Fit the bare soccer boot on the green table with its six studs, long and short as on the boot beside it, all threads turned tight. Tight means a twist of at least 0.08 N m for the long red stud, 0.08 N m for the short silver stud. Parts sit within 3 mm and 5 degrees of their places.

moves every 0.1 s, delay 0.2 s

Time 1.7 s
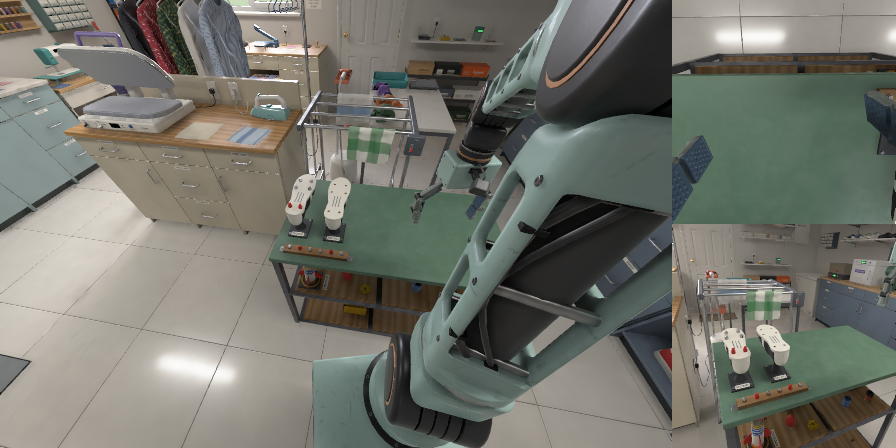C548 R567605351500600500400500490138e535500277

hold
B501501499
B503505497
B506511493
B510516489
B513521486
B516525484
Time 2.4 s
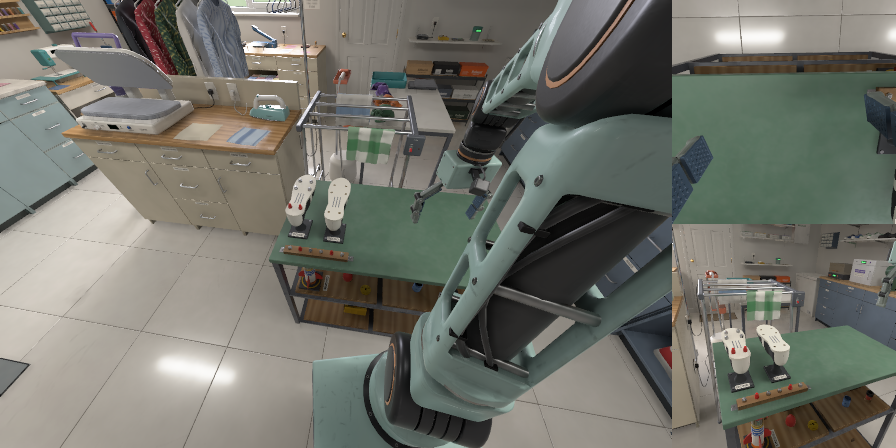C548 R567605351500600500400500490138e535500277

B518529481
B520532479
B522534477
B523535476
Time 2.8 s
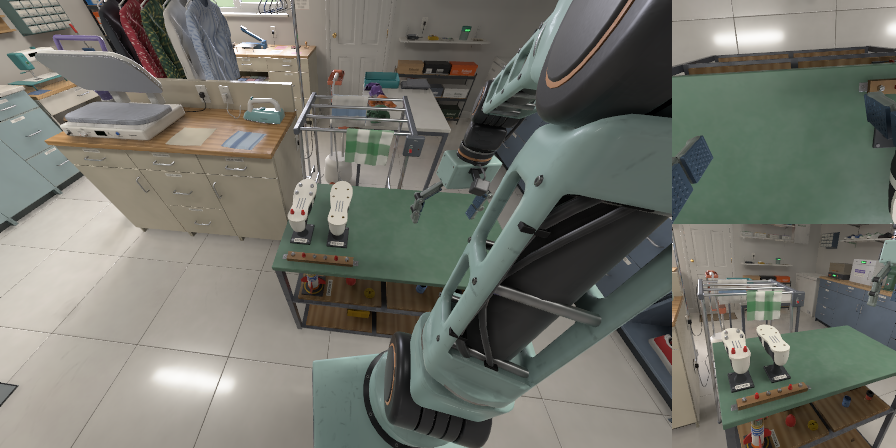C548 R567605351500600500400500490138e535500277

B523536476
B523536476
B523535476
B522534477
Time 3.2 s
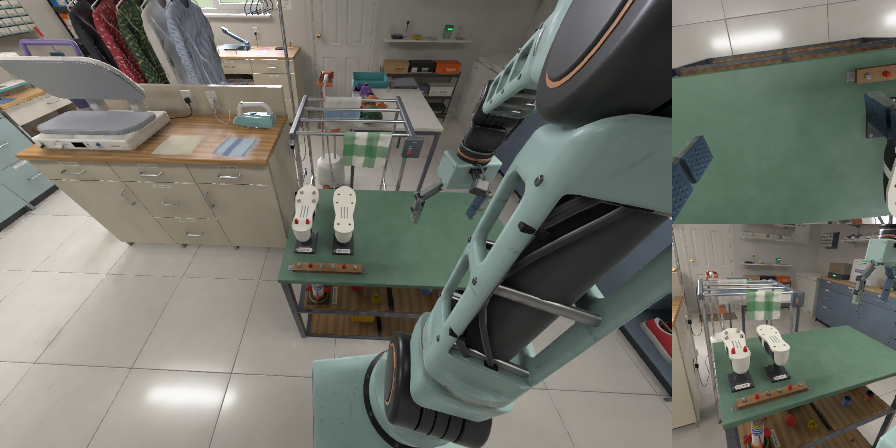C548 R567605351500600500400500490138e535500277

B520532479
B517529481
B515525484
B513520487
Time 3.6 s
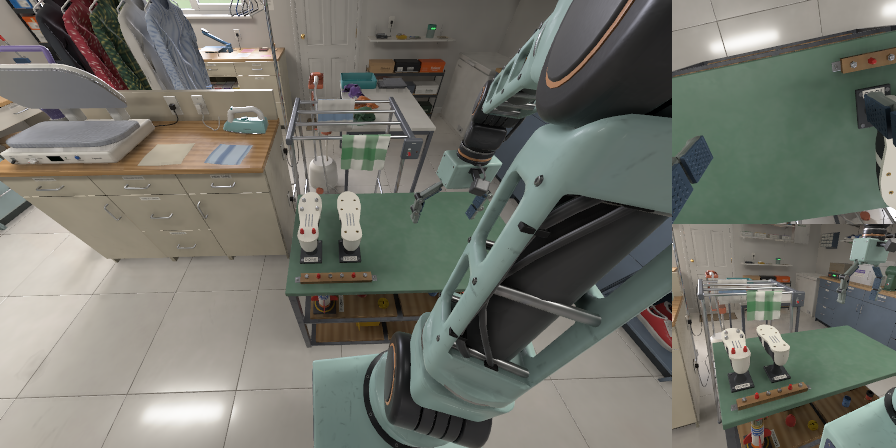C548 R567605351500600500400500490138e535500277

B511516489
B507511492
B503506496
hold
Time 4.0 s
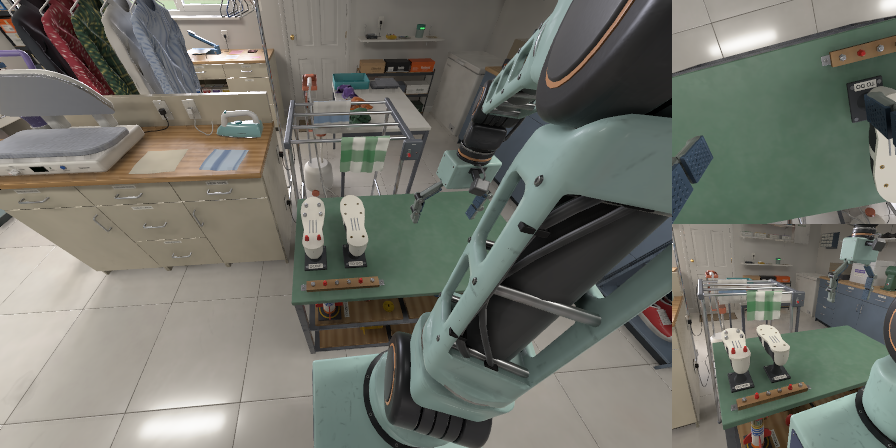C548 R567605351500600500400500490138e535500277

hold
hold
hold
R492503500500500500460
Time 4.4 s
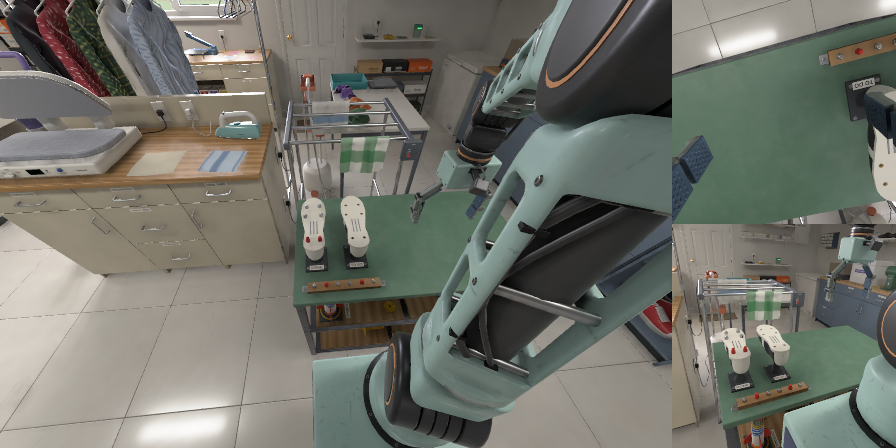C548 R567605351500600500400500490138e535500277

R483506499500500500460
R470511498500500500460
R461514498501500500460
R454516497500500500460
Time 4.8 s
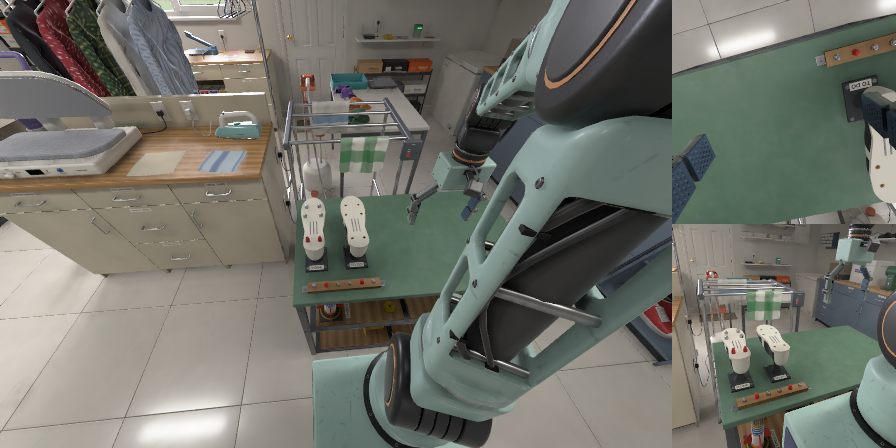C548 R564606350500600500400500490130e534500276

R451517497500500500460
R451518497500500500460
R451518497500500500460
R451518497500500501464
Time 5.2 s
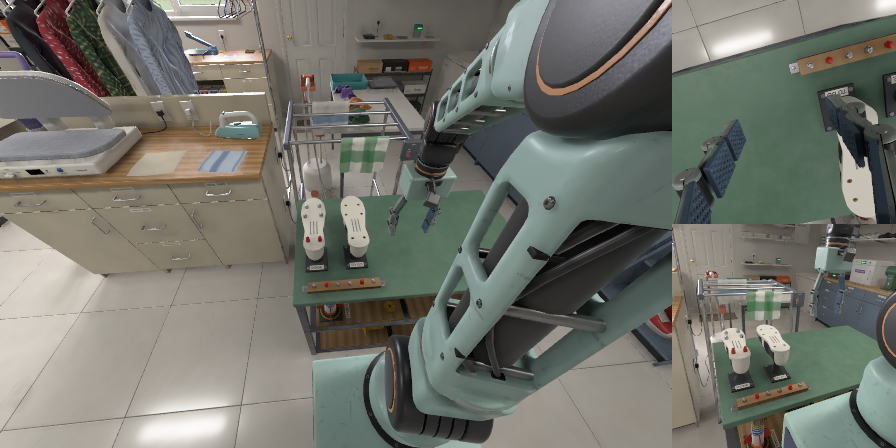C548 R545613349501600500400501491075e531499274

R451517497
R451518497
R451518498
R452519497
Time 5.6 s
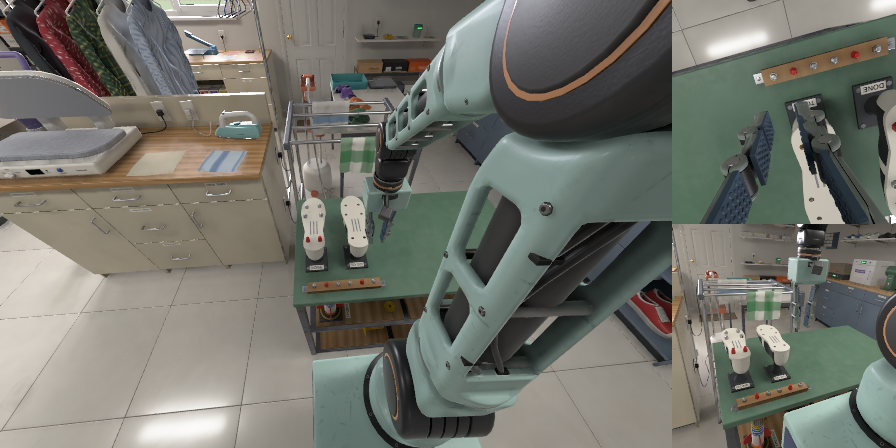C548 R524621348501600500400501491024e528500277

R453521497
R454525497500501501500
R457528498
R461533498
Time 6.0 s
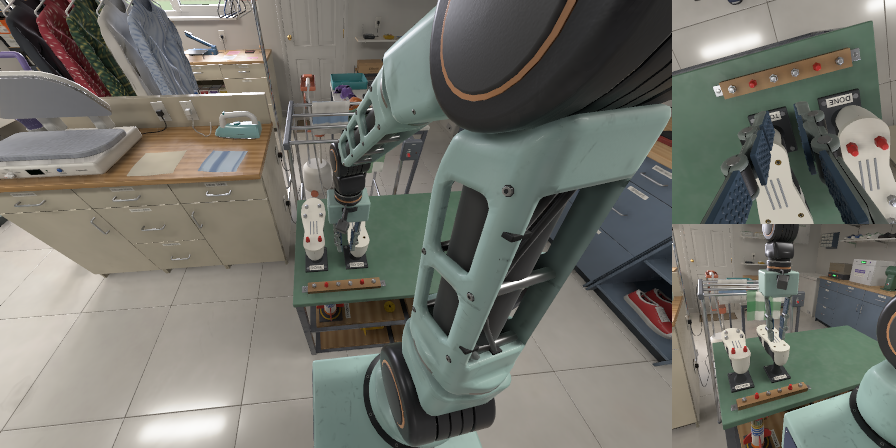C548 R503629347501600500400501491024e524502284

R465537498
R471542499
R477545499
R486546499
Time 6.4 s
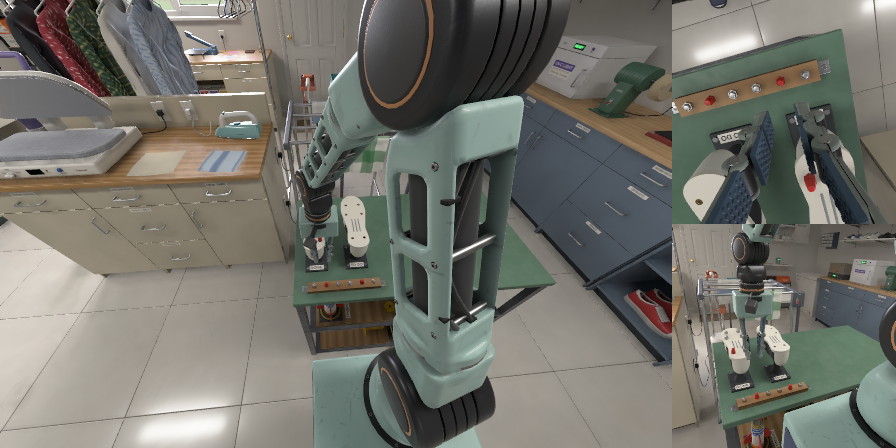C548 R486644346501600500400501492024e515507297

R492544500
R497534501
R500523500
R501511500501500500500
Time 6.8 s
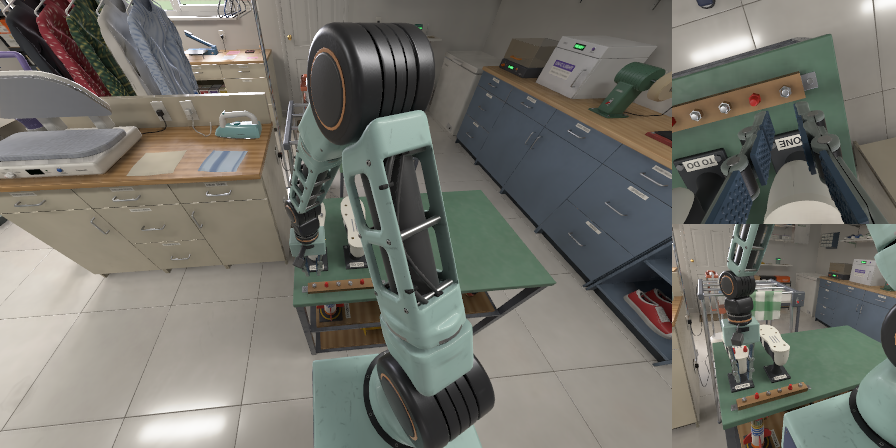C548 R479663345500600499400500492024e505517310

hold
hold
hold
hold
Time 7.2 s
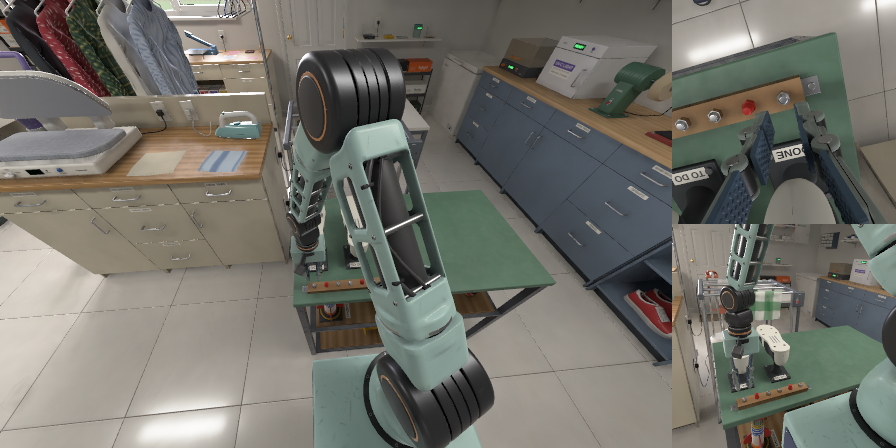C548 R478670345500600500400500492024e502521313

R500509499
R500519498
R500527498
R500529499
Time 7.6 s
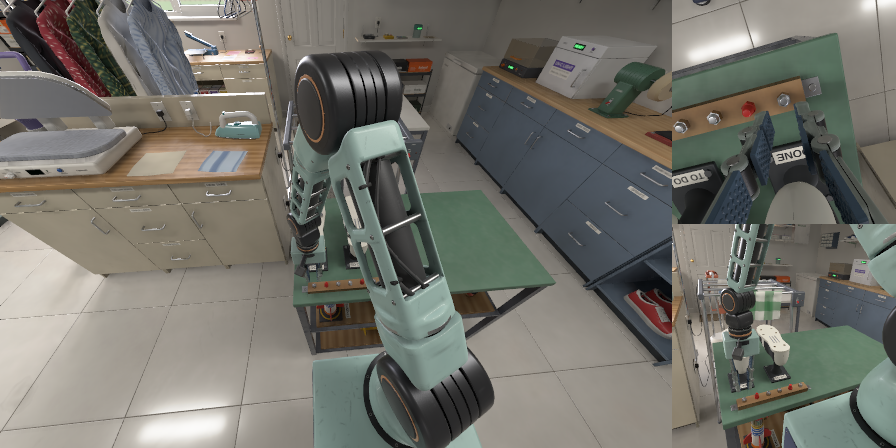C548 R478672345500600500400500492024e501522314

R501524499
R500516500
R500507500
R500502500
